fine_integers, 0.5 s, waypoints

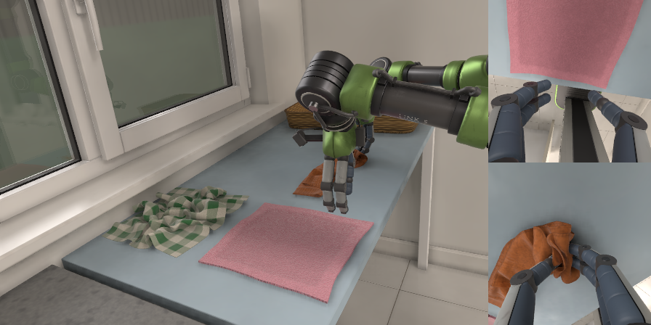R 464 -306 813, 6 5 -100, -73 -68 -8, 5, tips 0 -16 147, 12 5 148, -12 6 148. L 352 149 897, 0 0 -100, 8 -100 0, 56, tips 0 37 146, 12 -36 146, -12 -36 147. Base. Camera 126 782 1231, 53 -77 -35, -84 -53 -12
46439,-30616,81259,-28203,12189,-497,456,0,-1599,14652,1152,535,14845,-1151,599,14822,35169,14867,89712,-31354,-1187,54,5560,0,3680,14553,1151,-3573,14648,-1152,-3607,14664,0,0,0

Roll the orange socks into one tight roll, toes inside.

48124,-28134,85836,-33787,11924,2668,0,0,1104,13298,1152,-1505,13699,-1152,-1449,13678,35177,14880,89709,-31358,-1188,43,5609,0,3654,14558,1151,-3572,14652,-1152,-3606,14666,-5,-3,0
